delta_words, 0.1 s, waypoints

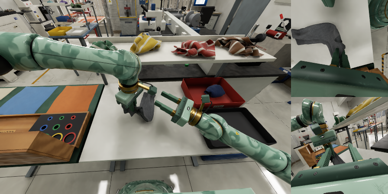R 64 301 263, -85 -15 51, 50 9 86, 55. L -56 356 257, 0 100 0, -52 0 -86, 6. Base. Head -3 48. Camera 506, 0 74 67, 100 0 0

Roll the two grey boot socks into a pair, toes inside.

R right 0 tipaway 8 cw 1 tipright 5 open 1 L down 1 tipaway 0 close 2 B500501500 E499500
